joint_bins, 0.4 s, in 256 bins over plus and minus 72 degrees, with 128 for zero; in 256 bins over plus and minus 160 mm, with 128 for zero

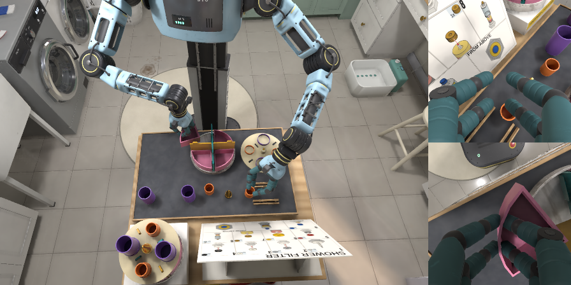R joints 53 24 -86 104 54 -87 5, 359 -27 107, 0 0 -100, 26 97 0, 0, tips 19 -5 130, 19 8 130, -19 7 131, -19 -6 131. L joints 27 54 -37 87 82 -43 57, 584 280 167, 54 -46 -71, -64 -77 0, 14, tips 18 15 131, 19 -15 131, -19 -15 131, -19 15 131. Torso joints 881. Base. Camera 886 197 1034, -47 -8 -88, -15 99 -1

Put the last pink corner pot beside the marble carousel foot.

124 114 129 114 122 127 149 0 128 128 128 128 128 128 128 128 128 128 128 128 128 128 128 128 128 128 128 31 128 128 128 128 128 128 128 128 128 128 128 128 128 128 128 128
